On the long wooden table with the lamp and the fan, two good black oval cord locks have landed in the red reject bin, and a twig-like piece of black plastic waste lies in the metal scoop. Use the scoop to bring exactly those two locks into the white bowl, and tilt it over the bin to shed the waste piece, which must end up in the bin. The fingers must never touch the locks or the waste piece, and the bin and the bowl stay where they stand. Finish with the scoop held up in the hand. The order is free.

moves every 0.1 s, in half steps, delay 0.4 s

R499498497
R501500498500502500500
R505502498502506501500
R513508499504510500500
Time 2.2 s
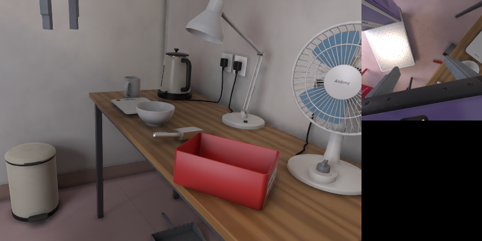C518 R415516469500600500523500597110e493445436

R520514498506518501500
R528520497506524501500
R536526498508530501500
R541530500510534502500
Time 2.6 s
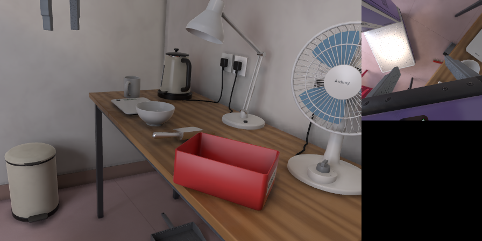C518 R416518470500600501527499596110e495446435

R542532499510538502500
R543532497511538500500
R545534498511536500500
R545532498510536502500
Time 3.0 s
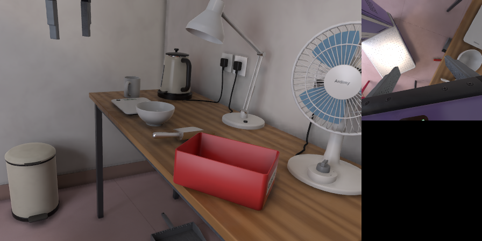C518 R424524470500600507547494588110e502450430

R544532499510538502500
R544532499511538500500
R545532498511536500500
R545532496511536500500
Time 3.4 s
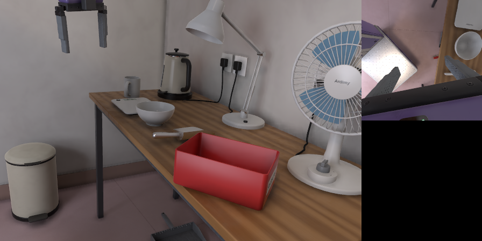C518 R434531469502599515570488570110e509456423

R545532498511538500500
R545532498511538500500
R545532498510536502500
R545530498510536502500
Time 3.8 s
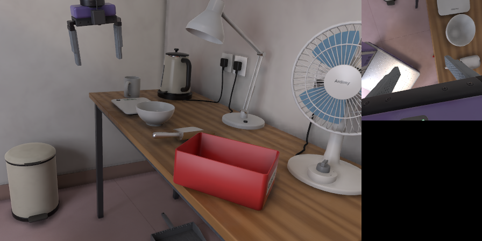C518 R444539469506598521587485547110e515463416

R545530498511536500500
R545532496511538500500
R545532496511538500500
R545532496511536500500
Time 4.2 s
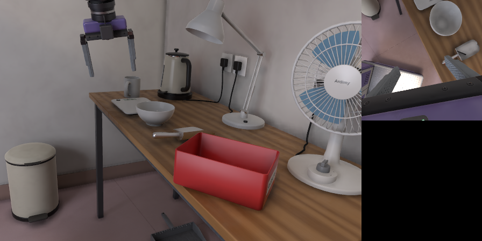C518 R454546469511596526597484519110e518470408

R545532498511536500500
R545532498511538500500
R545532496511538500460
R544530495511536500460
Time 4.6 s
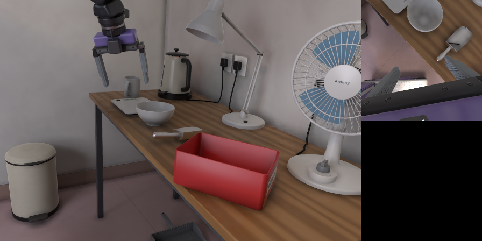C518 R464554469518594530598484490110e520478400

R545530496511536500460
R545532498510536502460
R545534498510536502500e497514486
R544536499511538500500e498504499
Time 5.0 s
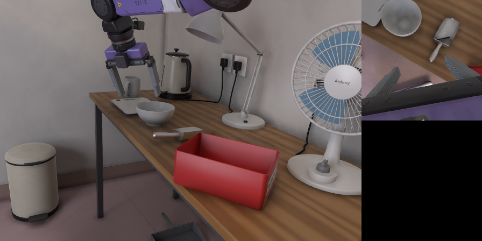C518 R474562468526592530591486462106e519485393

R542542503511538500500e496498509
R538546508511536500500e491502511
R536548511511534500500e488502519
R529544513508532501500e487498525
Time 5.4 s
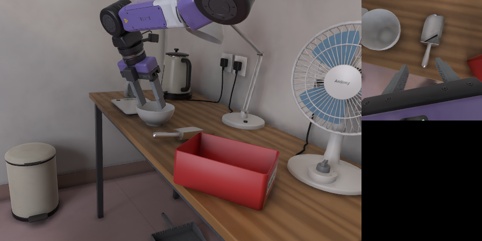C518 R484570468534590529577491437066e519489389

R526536511506526501500e488492528
R517526507506518501500e489496519
R509514504504512500500
R504506502502506501500
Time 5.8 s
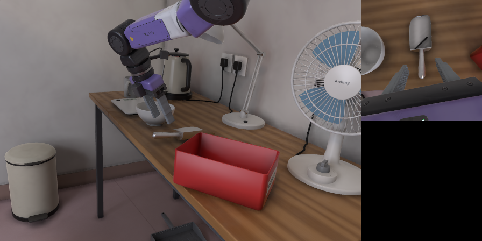C518 R492580471540588525558497418066e516489393

hold
hold
hold
hold
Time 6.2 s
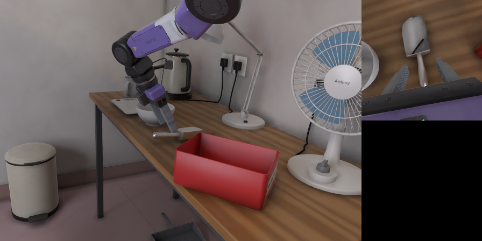C518 R495585472542587524549500413066e514489396

hold
R499494497
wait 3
R502502501
R507510505
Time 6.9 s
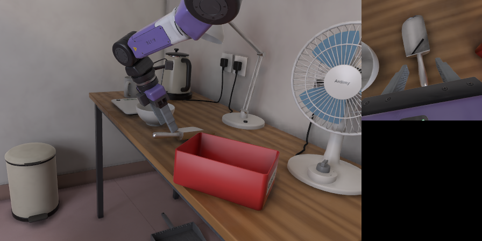C518 R495585472542588524549500413066e514489395

R511520509
R514526513500500500473
R512526512
R511522509
R508512506
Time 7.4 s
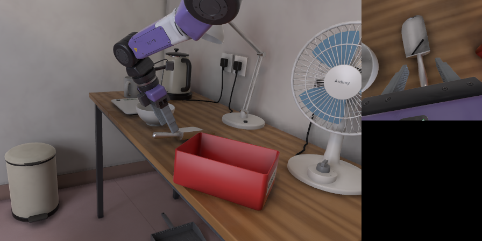C518 R496587473542588524549500413066e513490396

R504504502
hold
hold
R498498499500500500460
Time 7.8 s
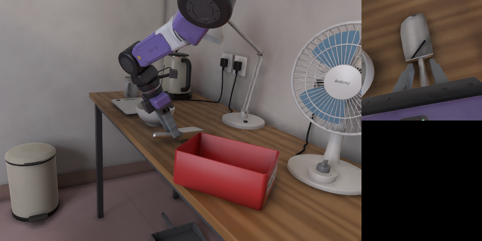C518 R499592476542588523549500413039e511491397

hold
hold
hold
hold
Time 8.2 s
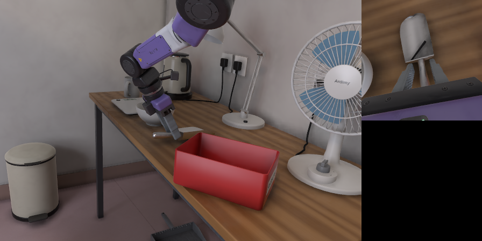C518 R499593476542588524549500413039e511492397

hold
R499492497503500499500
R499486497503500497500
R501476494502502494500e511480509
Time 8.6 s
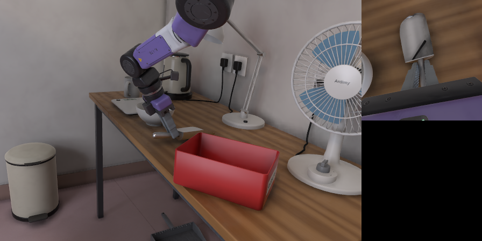C518 R499593476542588523549500413015e511492397

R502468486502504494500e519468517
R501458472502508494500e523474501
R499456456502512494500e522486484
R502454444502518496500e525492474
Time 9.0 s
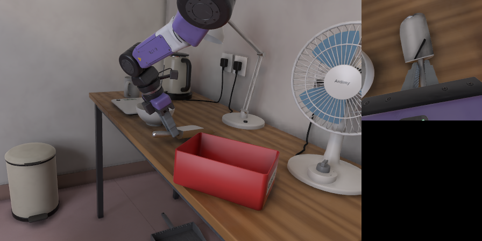C518 R499591475544586525549500413015e512490397

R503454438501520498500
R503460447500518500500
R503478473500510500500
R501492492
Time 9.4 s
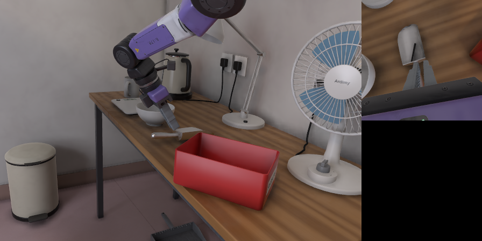C518 R499582467549584523541501409000e517486395

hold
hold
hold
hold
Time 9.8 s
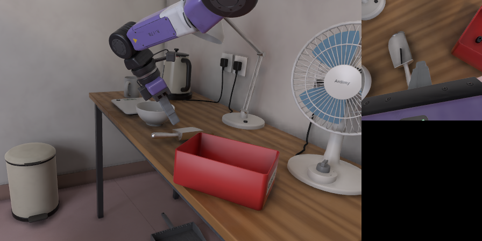C518 R500577460550584519534501406000e520486391

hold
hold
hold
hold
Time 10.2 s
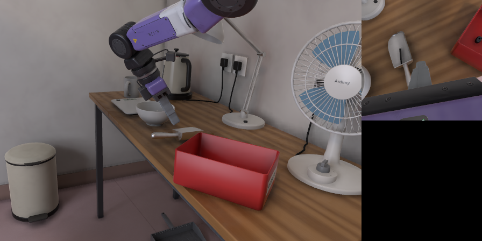C518 R500577460550584519534501406000e520486391

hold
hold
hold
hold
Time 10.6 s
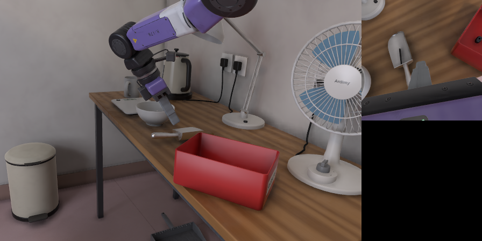C518 R500577460550584519534501406000e520486391

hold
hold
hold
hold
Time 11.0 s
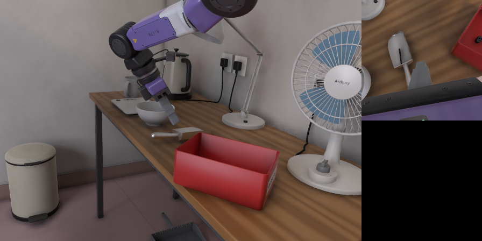C518 R500577460550584519534501406000e520486391

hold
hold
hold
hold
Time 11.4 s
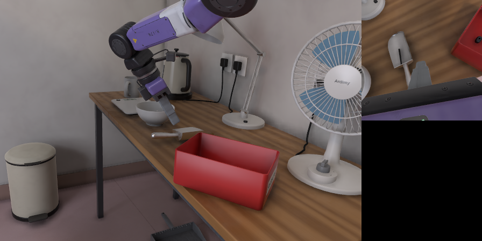C518 R500577460550584519534501406000e520486391

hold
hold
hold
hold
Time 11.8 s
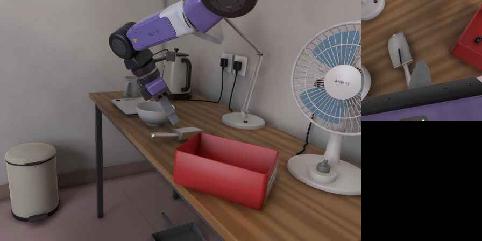C518 R500577460550584519534501406000e520486391

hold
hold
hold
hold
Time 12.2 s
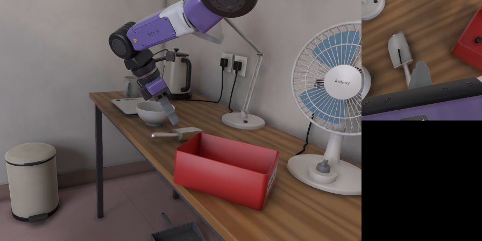C518 R500577460550584519534501406000e520486391

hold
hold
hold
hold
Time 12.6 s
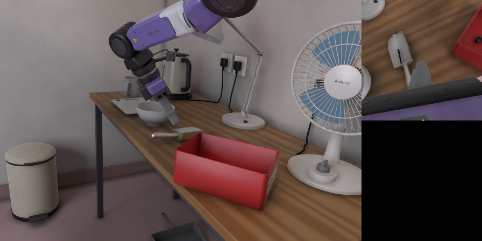C518 R500577460550584519534501406000e520486391

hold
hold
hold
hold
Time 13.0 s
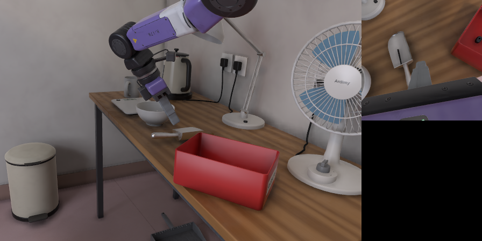C518 R500577460550584519534501406000e520486391

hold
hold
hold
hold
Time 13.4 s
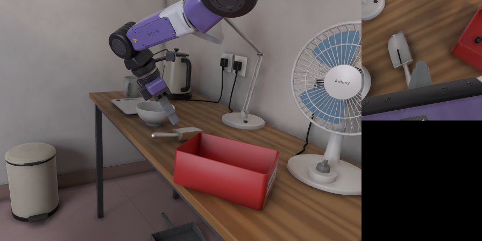C518 R500577460550584519534501406000e520486391

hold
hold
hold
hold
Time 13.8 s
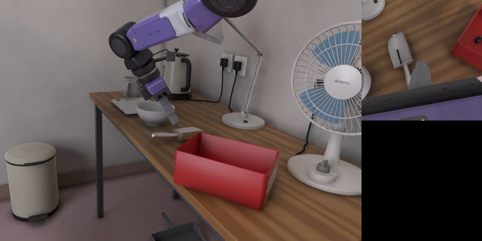C518 R500577460550584519534501406000e520486391

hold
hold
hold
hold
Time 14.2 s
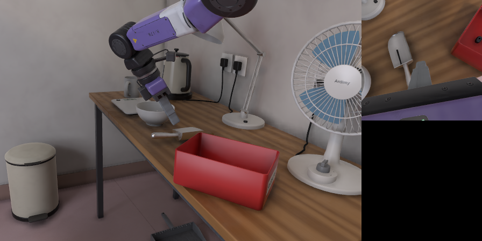C518 R500577460550584519534501406000e520486391

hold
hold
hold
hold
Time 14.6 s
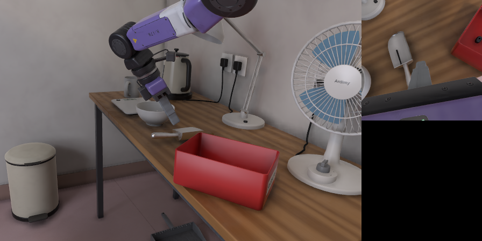C518 R500577460550584519534501406000e520486391

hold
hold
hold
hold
